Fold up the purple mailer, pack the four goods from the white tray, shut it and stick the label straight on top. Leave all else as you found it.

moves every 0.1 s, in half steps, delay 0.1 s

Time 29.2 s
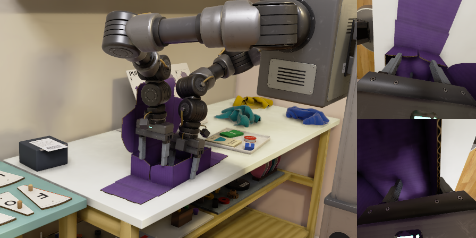C515 R509646616489598487585503447077e553553668 L486630599500600500416500554074e464529552

hold
R502470506
R508422506
R509384505
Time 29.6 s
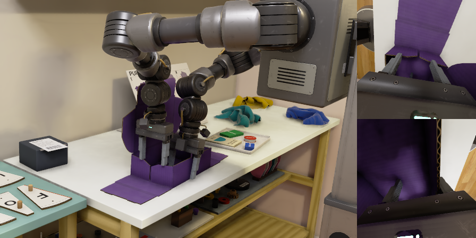C515 R510645616489599487585502447078e553553668 L486630599501600499416501554074e464529552

R515380508499496498460
R521404532503480497460e496414539
R531434560507462496460e504406546
R542472588513444494460
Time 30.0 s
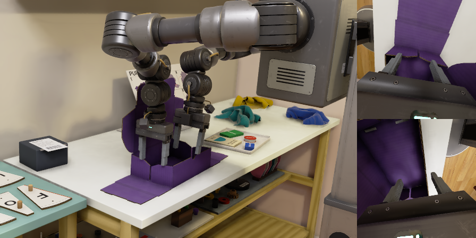C515 R514622620491599487589502454059e552534678 L486630599501600500416501554074e464529552

R550494607516432494460
R551506614516424494462
R550510617516422497500
R545522614513424497500
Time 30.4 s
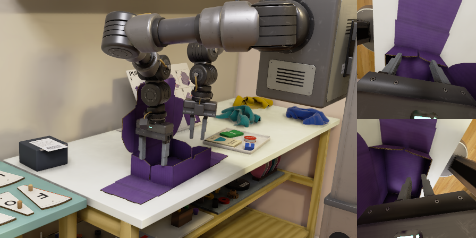C515 R522620637498600494600502493019e557528686 L486630599501600500416501554074e464529552

R538534611509424498500
R531546612504424499500
R530552611502424499500
R530556611500426500500
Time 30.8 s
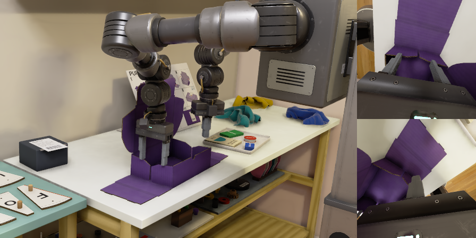C515 R530625659500600499590500543000e568527696 L486630599501600500416501554074e464529552

R527556608500426500500
R526558606501428502500
R521560594501434502500
R516560563500456500500
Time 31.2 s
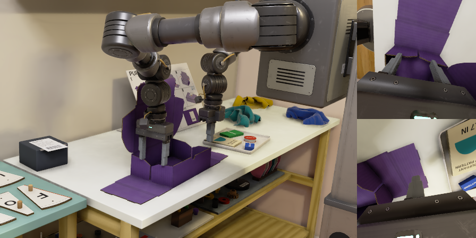C515 R537638683500600500554500584000e580530703 L486630599501600499416501554074e464529552

R503558529500478500500
R493538504
R488518495
R487504490
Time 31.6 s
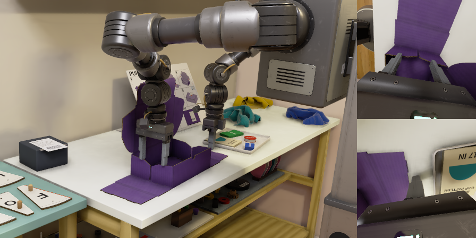C515 R538647688500600500541500591000e580535702 L486630599501600499416501554074e464529552

R490502491
R492502494
hold
R497502500
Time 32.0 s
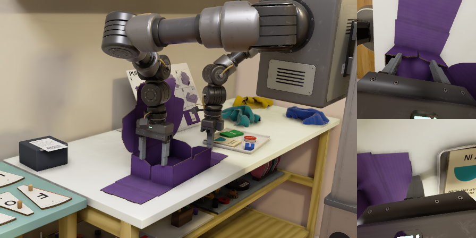C515 R537647686500600500541500591000e579535702 L486630599501600500416501554074e464529552

hold
hold
hold
R496502501
R494504502
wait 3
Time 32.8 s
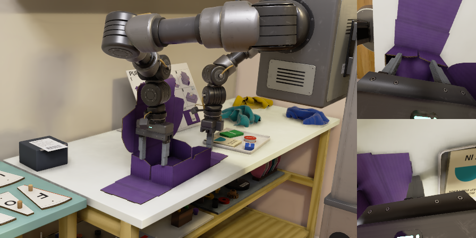C515 R537647686500600500541500591000e579535701 L486630599501600500416501554074e464529552

R494502499
R493502498
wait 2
R492486496507500512500
R491470495514500523500
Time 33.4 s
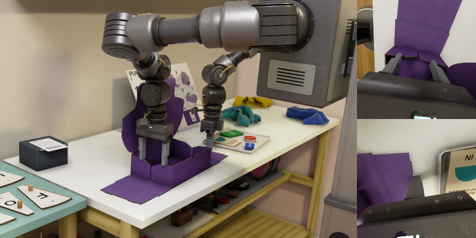C515 R537647686500600500541500591000e578535701 L486630599501600499416501554074e464529552

R488458489514504535500e552476532
R487456485506510542500e568482535
R486460480488520549500
R485464476468526552500
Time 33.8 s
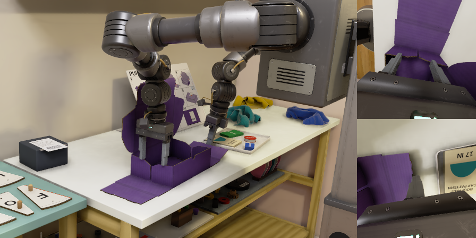C515 R536640686480598509544501590000e588532707 L486630599501600499416501554074e464529552

R484464474450520549500
R481462471442508543500
R478456464444500536500
R479452453452496527540
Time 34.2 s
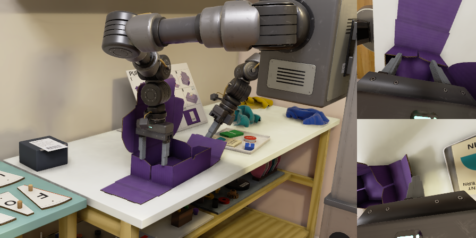C515 R533633681450586488550539577000e612535713 L486630599501600499416501554074e464529552

R488454442462490511540e518492503
R499460433471484496540
R505480428477480485540
R504500424483480480527
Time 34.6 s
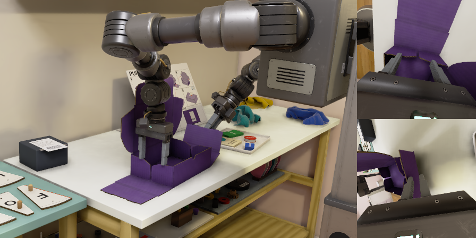C515 R532623671444574464541563566023e617534714 L486630599501600500416501554075e464529552

R499514423487482482500
R493520425492484484500
R485522432494490489500
R476520440498494494500
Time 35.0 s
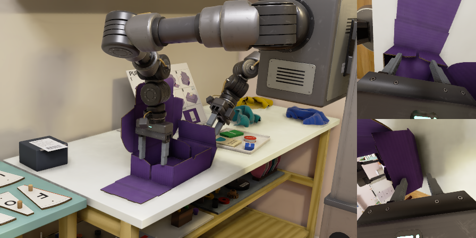C515 R532624656458576451541565564051e608535712 L486630599501600500416501554074e464529552

R469518453
R466512468e450508484
R474508485e468502490
R483502496
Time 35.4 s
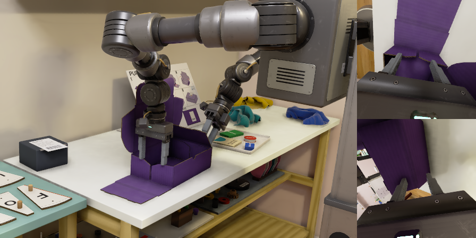C515 R528627646461576448541565565050e599538709 L486630599501600499416501554074e464529552

hold
hold
hold
R485510489511500491500
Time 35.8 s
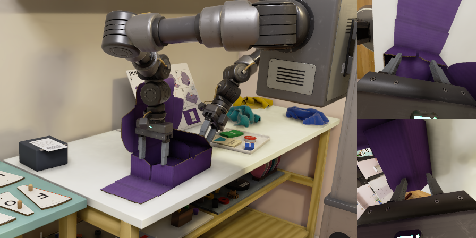C515 R527627645461576448541564565050e597538709 L486630599501600499416501554074e464529552

R476520478524500482500
R474528475541500474500
R480532483554500465500
R488534492560500463500
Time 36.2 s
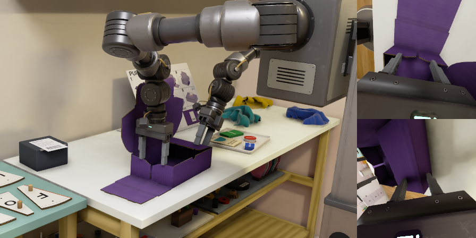C515 R524631641472589463547546575051e585536705 L486630599501600499416501554074e464529552

R493538501560500463492
R498548510556500467500e372496383
R504556517548500470500e398514387
R508550522540502477500
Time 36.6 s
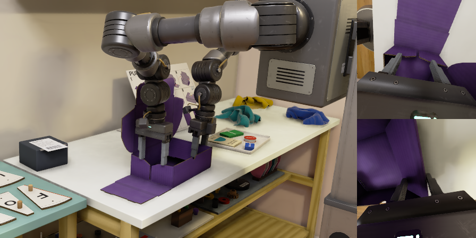C515 R524640641496600503553500585043e553533680 L486630599501600500416501554074e464529552

R508536522532500482460
R504516517519500489460
R502510512509500495490
R500512510507500496490
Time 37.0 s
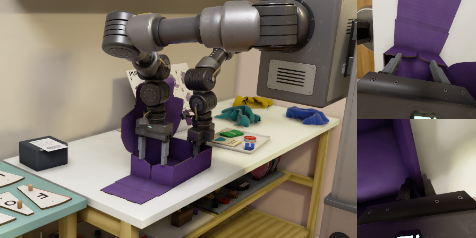C515 R525642644501599511553490584026e549535674 L486630599501600499416501554074e464529552

R498512504506500495490
R497502503502500499476
R497502500 L496504501500500500500
hold
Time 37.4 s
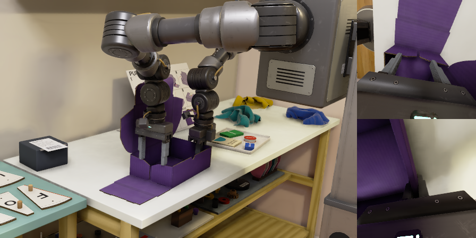C515 R525642644498600506553496584009e552535678 L486630599501600499416501554074e464529552

hold
hold
hold
L498502501
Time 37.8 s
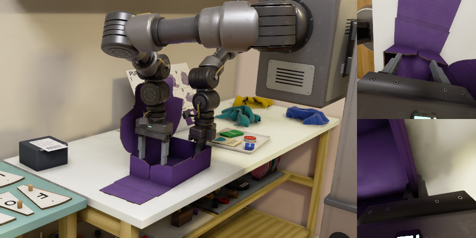C515 R525642644497600506553497585009e554535680 L486629599501600499416501554074e464529552

R501508507514500491507
R501514507511500491500
R501524507 L499502498
R501530504506500495507
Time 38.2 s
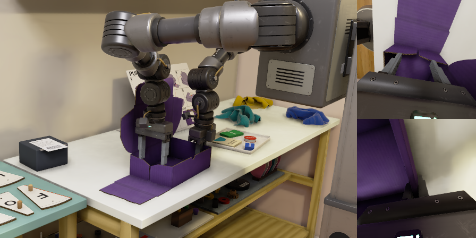C515 R525643644498600506553496585010e553535679 L486629599501600499416501554074e464529552

R502538506506498495500
R502538506505498496507
hold
hold
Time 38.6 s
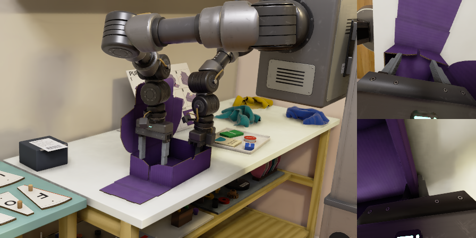C515 R525646644497600505553497585011e554537680 L486629599501600499416501554074e464529552

hold
R502520506506500495510
R502516506505500496505 L497506503
R497510497498500501500 L497510503
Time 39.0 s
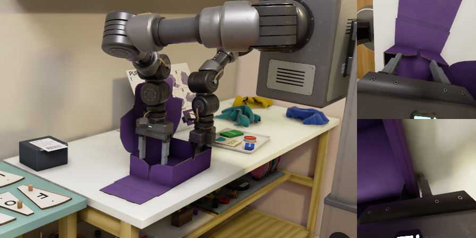C515 R526646645499600506553495585020e554537679 L486629599501600499416501554074e464529552

R497504497495500504500
R500496500495500504500 L496510501
R501482502
R498468504498500501500
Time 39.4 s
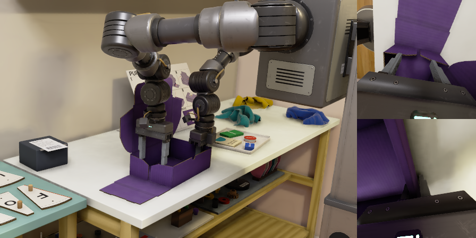C515 R526646645497600503553499585016e555537681 L486629599501600499416501554074e464529552

R498472504 L498510501
hold
hold
R500500503
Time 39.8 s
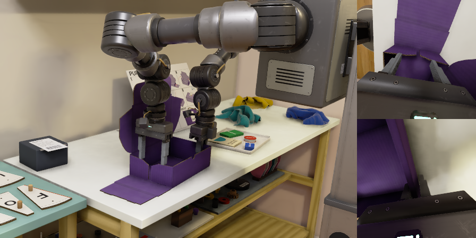C515 R526641645496600503553499585016e555534683 L486629599501600499416501554074e464529553

hold
hold
R496500501500500500484
R493502501498500501500 L497510500
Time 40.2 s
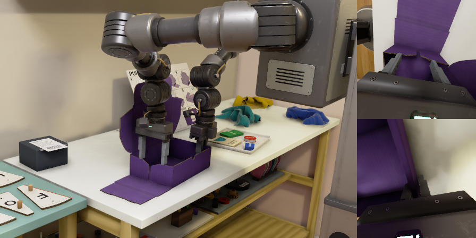C515 R526641645496600503553500585012e556534683 L486629600501600499416501554074e464529553

R494504502
R494504502
hold
hold
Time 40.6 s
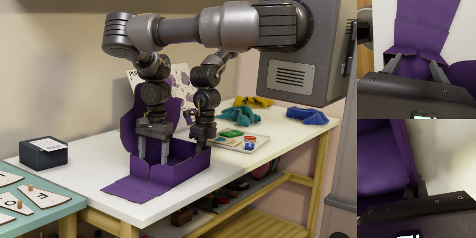C515 R525642645496600502552500585009e556534683 L486629600501600499416501554074e464529553

R494514502501500502507
R494526502
R494538502
R497544503
R498536501497502500507
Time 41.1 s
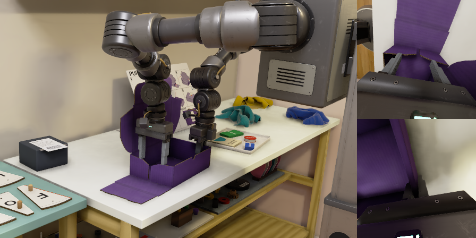C515 R525643645495600504552500585010e556536682 L486629600501600499416501554074e464529553

hold
hold
hold
L485488482500516500460
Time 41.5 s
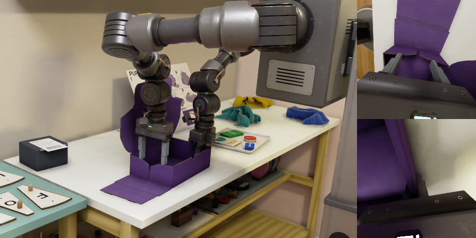C515 R525646645495600503552500585010e556538682 L486629599501600499416501554074e464529553

L471470462500534500460
L460474445502554499460
L456496435502566499460
L454514432500574500460e480484439
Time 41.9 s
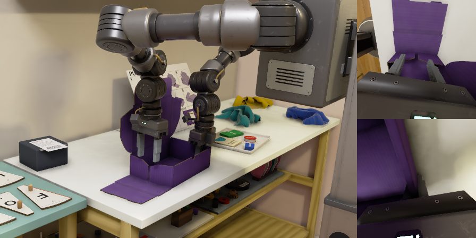C515 R525646645495600503552500585009e556538682 L482626593500600500428501570050e461524546

L455518433500576500465e484486443
L457522439500576500500e488490451
L460524445500576500500e489504446
L460528452500576500500e493520451
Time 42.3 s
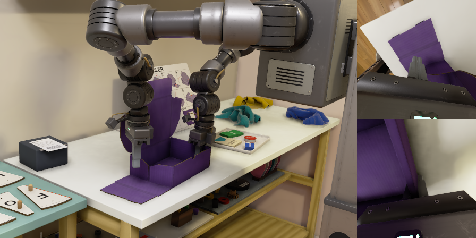C515 R525646645495600503552500585009e556538682 L473629580500600500471501596000e458522534

L461532457500576500500e494518453
L462534461500576500500e497526453
L464534463500576500500e499526462
L467540463500574500500e501532457
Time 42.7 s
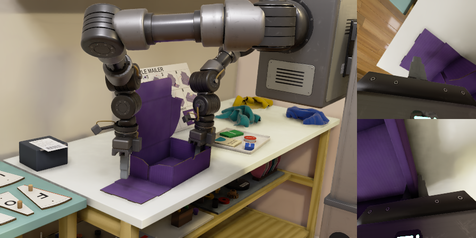C515 R525646645495600503552500585009e556538682 L465635570500600500528500596000e457527523

L469544466500566500500e503530472
L478552477500546500500
L488550492
L499536506500506500500
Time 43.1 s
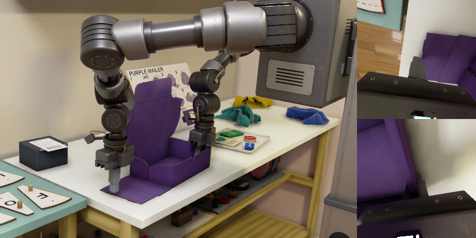C515 R525646645495600503552500585009e556538682 L460643564500600499561500579000e457532519

L503516513
L504502515
L504502515
hold
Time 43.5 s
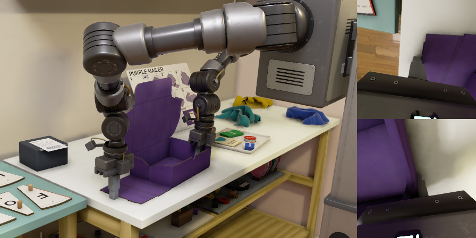C515 R525646645495600503552500585009e556538682 L461647565500600499563500578000e458535521

hold
hold
L501502504
L501498507501500502500
L502486509507502512500
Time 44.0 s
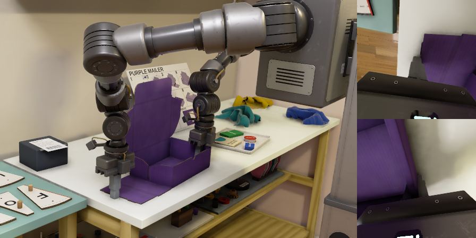C515 R525646645495600503552500585009e556538682 L461647566500600499563501578000e458535522

L503470510515500521500
L506456513526496525500
L510454515535490523500
L514460520550480510500
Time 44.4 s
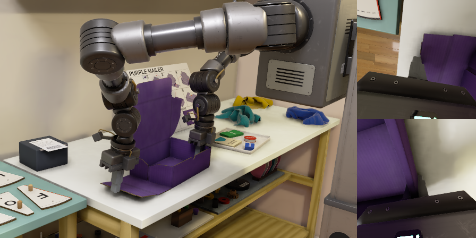C515 R525646645495600503552500585009e556538682 L461641567485598510562501579000e457533516

L516464523560474494500
L516464523565480478500e529514359
L519460526564492468500e532508379
L525454534557500466500e528504412
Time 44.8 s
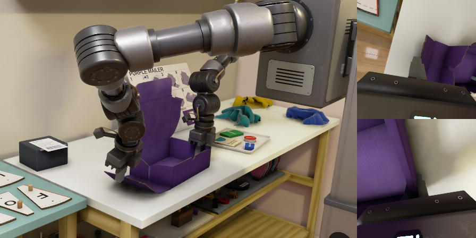C515 R525646645495600503552500585009e556538682 L464634570486588544548467581000e460534493

L533448540546504467540e521504444
L547452534527510470540e509500477
L559462527510516471540e497490503
L569480526497518474540
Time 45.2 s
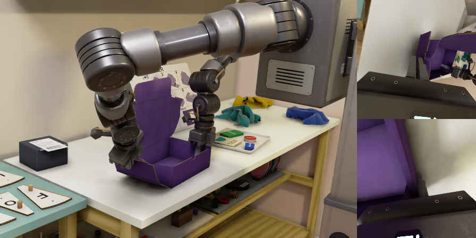C515 R525646645495600503552501585009e556538682 L471624577505575566541438567012e464535481

L572498531489520478531
L569514533487518482500
L565520537490516485500
L556520542494510489500
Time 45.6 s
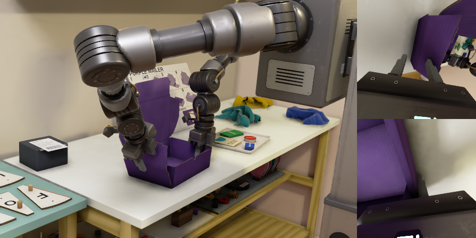C515 R525646645495600503552501585009e556538682 L485624582524576560540436566050e462534488

L544518547496506495500
L530514548
L516508544499500498500e494508549
L506504532
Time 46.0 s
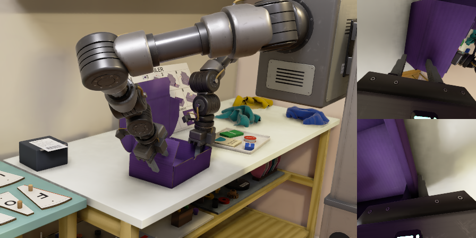C515 R525646645495600502552501585009e556538682 L493627591529577557540436566050e460539502

hold
hold
hold
L507510518488500507500
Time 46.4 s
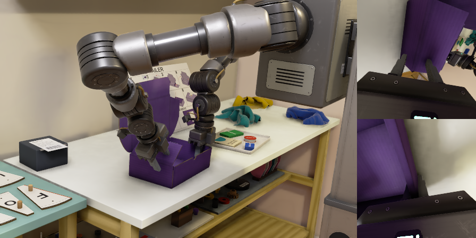C515 R525646645495600503552501585009e556538682 L494627593529577557540436566050e459539504

L514518530474500516500
L516526531459500526500
L509532521447500533500
L502536512440500537500
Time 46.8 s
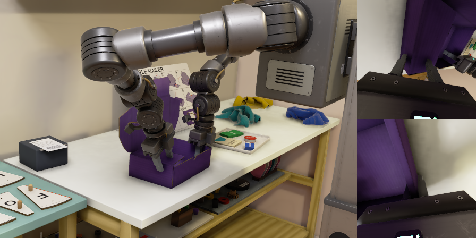C515 R525646645495600503552501585009e556538682 L496630597520589542546454576050e458537517

L498540507441500539492e545474699
L494550499446500535500
L491558495455500530500
L488552489462500523500
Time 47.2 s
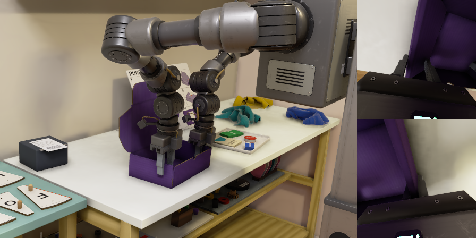C515 R525646645495600503552501585009e556538682 L496638597497600504552498585043e465532552

L486538483471500519460
L490520488483500511460
L495512497494500505490
L496512498494500505490
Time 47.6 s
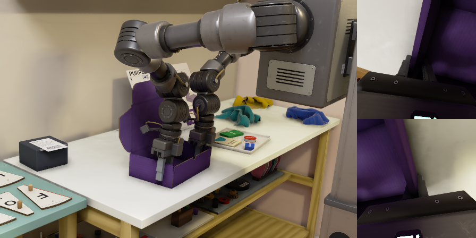C515 R525646645495600503552500585009e556538682 L494642595490599493552511585027e472535564

R498514501 L498510501495500504490
L498506501502500499490
L498506501507500496490
L500504503505500496491
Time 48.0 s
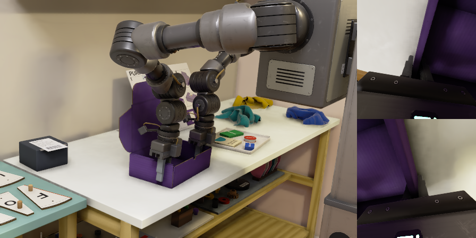C515 R525646645495600503552500585009e556538682 L494643594493600497552506585018e469535560

L498502501506500498491
L501500504507500496495
L500500503506500495495
L500498503503500497500
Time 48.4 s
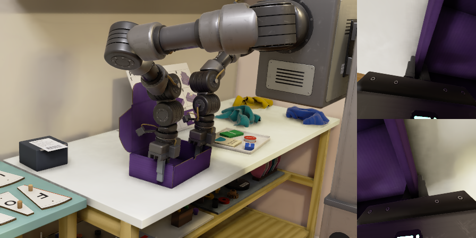C515 R525646645495600502552501585009e556538682 L494643594496600503552500585009e466536554

R500514500 L500498503500500500500
L498498504498500501500
hold
hold
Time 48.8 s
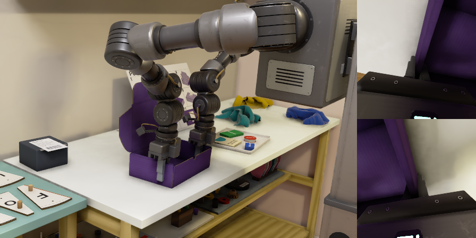C515 R525646645495600502552501585009e557538682 L494642594495600502552501585009e467535555

L498512501502500499507
L498524501
L497532500
L497540500500500500507
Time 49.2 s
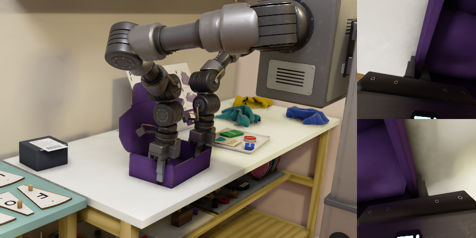C515 R525646645495600502552501585009e556538682 L494643594495600503552500586009e467536554

L497536500
hold
hold
hold
